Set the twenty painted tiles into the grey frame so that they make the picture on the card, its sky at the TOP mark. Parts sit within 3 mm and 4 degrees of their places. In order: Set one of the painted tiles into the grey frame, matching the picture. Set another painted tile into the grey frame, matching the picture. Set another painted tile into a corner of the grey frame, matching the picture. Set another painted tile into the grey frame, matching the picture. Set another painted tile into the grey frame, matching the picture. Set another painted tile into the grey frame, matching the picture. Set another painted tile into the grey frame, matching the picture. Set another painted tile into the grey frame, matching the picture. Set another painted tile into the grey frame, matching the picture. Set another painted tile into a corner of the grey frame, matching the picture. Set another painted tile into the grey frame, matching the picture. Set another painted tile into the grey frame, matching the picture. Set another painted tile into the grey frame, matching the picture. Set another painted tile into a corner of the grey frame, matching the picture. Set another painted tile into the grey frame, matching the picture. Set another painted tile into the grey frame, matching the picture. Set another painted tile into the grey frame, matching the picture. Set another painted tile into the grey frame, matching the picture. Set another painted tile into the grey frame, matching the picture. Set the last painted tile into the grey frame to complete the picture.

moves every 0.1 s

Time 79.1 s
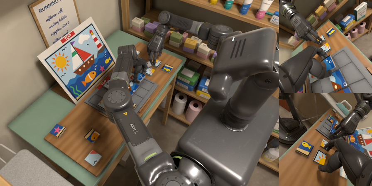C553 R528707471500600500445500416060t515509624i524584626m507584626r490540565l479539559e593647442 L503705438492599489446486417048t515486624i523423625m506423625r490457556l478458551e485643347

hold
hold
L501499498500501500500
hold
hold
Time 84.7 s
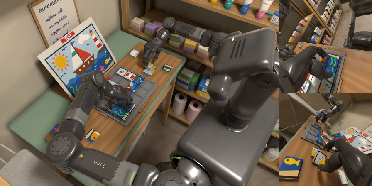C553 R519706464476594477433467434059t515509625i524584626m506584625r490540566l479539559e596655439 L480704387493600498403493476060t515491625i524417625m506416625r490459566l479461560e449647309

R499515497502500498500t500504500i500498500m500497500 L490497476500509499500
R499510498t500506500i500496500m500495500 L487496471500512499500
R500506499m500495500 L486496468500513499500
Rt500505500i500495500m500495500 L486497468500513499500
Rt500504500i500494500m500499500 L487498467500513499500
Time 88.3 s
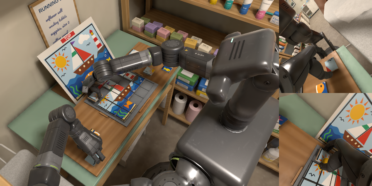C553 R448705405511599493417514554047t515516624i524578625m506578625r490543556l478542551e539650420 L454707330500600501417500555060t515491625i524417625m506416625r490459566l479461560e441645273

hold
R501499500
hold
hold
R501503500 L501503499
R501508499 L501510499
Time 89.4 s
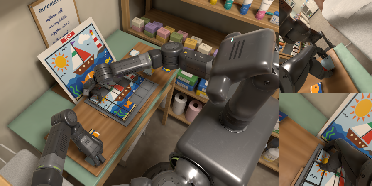C553 R447711405512599493417514554049t515514624i524579626m506578626r490543556l478542551e539653419 L454714330500600500417500555053t515488625i524420625m506420626r490459566l479461560e442649273

Rt500499500i500502500m500502500 Lt500496500i500505500m500505500
R501494500t500498500i500502500m500502500 Lt500496500i500505500m500505500
R501488500t500496500i500504500m500504500 Lt500498500i500501500m500501500
R503486503i500504500m500504500r500500503l501498504 L501494500t500493499i500501500m500502499r500500499l500500499
R506491507r500499504l500499503 L501488501t501489499i499503500m500504499r500500497l500500497
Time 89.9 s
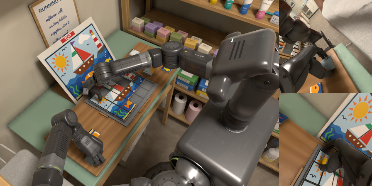C553 R447708405511599493417513554057t515511624i524583626m506583626r490543556l478542551e539651420 L454714330500600500417500555049t515487625i524422625m506422626r490459566l479461559e442649273

R512494518501500501500r500498507l501498506 L502482504500497500500t501488498i499505499
R519495531r500499504 L504479509500493500500t501488498i499507499m500507498r500500497
R525494541501500502500r500501504l500499502e529495524 L508480521500481501500i500508499m500508498r500500497l501499498e498492506
R528495546r500500502l500500502e532494524 L512483537500468502500l501499498e499495510
R528495547501500502500r500500502e533495522 L515487548500458502500m500507499r500500497l501499498e500499512
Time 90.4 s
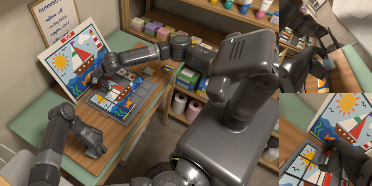C553 R456705420509599494416511554059t515510624i524584626m506584626r490542564l478539557e550650429 L456706337499600500406499534047t515486624i524423625m507423625r490459561l479460555e441645275

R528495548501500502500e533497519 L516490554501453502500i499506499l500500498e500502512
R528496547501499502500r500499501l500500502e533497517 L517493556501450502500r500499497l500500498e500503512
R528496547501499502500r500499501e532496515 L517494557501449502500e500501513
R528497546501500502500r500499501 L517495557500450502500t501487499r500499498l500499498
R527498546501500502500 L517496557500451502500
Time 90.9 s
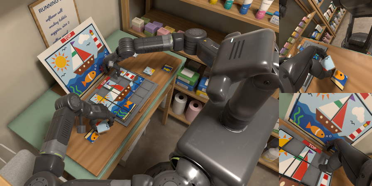C553 R469704444506600496416507553059t515510624i524584626m506584626r490540565l478539559e566648437 L463703364496600497411495455047t515486624i524423625m507423625r490459558l479459553e442646282

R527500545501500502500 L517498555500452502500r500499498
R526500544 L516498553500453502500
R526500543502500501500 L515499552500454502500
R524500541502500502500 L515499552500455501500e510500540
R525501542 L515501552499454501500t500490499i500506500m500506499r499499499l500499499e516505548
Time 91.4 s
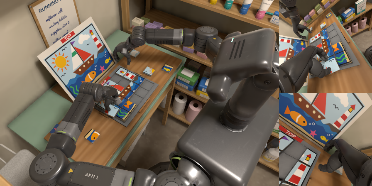C553 R481704466503600498415504553059t515510624i524584626m506584626r490540566l478539560e578648440 L471702391498600491469491405031t516475623i523429624m506429624r490458556l478459552e444644297

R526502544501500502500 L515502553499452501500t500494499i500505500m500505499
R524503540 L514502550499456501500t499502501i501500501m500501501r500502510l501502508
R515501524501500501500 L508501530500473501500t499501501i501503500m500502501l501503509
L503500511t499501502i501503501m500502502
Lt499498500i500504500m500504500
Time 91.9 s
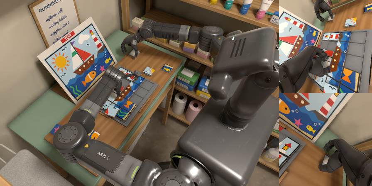C553 R490706481501600498415502553059t515510624i524584626m506584626r490540566l478539560e583648441 L476703409503599489523489403026t515473624i524432625m506432625r490460565l479461558e452646316

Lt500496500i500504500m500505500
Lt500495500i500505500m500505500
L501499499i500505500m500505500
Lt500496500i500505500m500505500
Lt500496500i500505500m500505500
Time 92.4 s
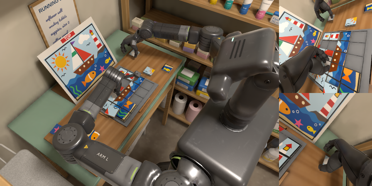C553 R490706481502600499415502553059t515510624i524584626m506584626r490540566l478539560e583648441 L476703409503599490523489403012t515467624i524440625m506440625r490460566l479461560e452646316

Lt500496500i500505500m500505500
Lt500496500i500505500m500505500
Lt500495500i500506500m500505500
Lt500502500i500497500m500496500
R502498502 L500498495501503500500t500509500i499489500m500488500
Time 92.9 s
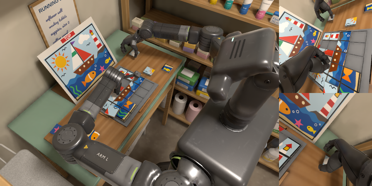C553 R490706481502600499415502553059t515510624i524584626m506584626r490540566l478539560e583648441 L476703409503599490523489403000t515462624i524447626m507447625r490460566l479461560e452646316

R505498507 L498497488502508500500t500516500i500483500m500483500
R510498516501500501500 L494495474503519501500t500518500i500481500m500482500
R514499522 L491493462505529501500t500519500i500481500m500482500
R514500521 L490495455506534500500t500515500i500485500m500485500
R510501516500499501500 L490497455506534498500
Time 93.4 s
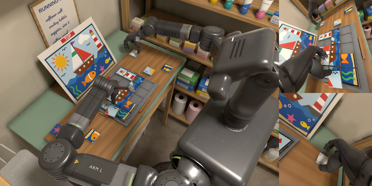C553 R494706489501600500415501553059t515510624i524584626m506584626r490540566l478539560e584648441 L473701396499600495490495401051t515486625i524420626m507420625r490460566l479461560e445646300

R506501509 L491500463505528498500
L493500474503520498500
L497500486501511499500
L499500493
L500499497500502500500
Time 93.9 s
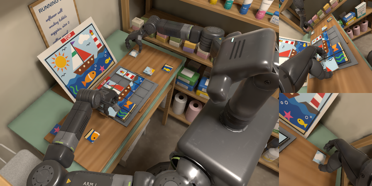C553 R496707491500600499415500552059t515510624i524584626m506584626r490540566l478539560e584649441 L470702386500600500461500408059t515490625i524416626m507416625r490460566l479461560e443647288

hold
hold
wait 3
R499498498 L500499498
hold
hold
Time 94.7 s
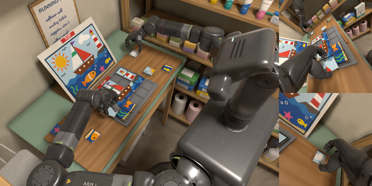C553 R496706491500600500415500552059t515510624i524584626m506584626r490540566l478539560e584649441 L470702385500600500460500408059t515490625i524416626m507416625r490460566l479461560e443647288

R500498498
hold
hold
L500507498503499499500
L500514498505499498500e501509492
L500519497506499497500e502512491
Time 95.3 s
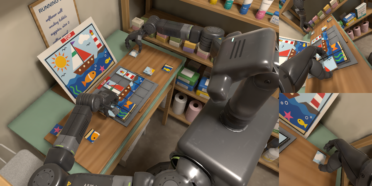C553 R496706491500600500415500552059t515510624i524584626m506584626r490540566l478539560e584649441 L470705385502600504461505408059t515490625i524416626m507416625r490460566l479461560e443649286

L500517498504500498500t500496500i500502500m500503500
L500513498t500494500i500505500m500505500
L500508499m500505500
Lt500496500i500505500m500505500
Lt500501500i500506500m500505500
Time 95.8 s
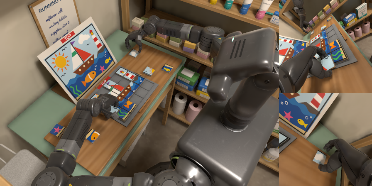C553 R496706491500600499415500552059t515510624i524584626m506584626r490540566l478539560e584648441 L470710385503600507461507408050t515486625i524421626m507421625r490460566l479461560e444652285

Lt500499500i500501500m500501500
L500498498t500493499i499502499m500502499r500500499l500500499
L500493498t501487498i499503499m500503499r500500497l500500497
L501487500501499500500t501487498i499505499l501500497
L502485504500496500500i500507500m500506499r500500497
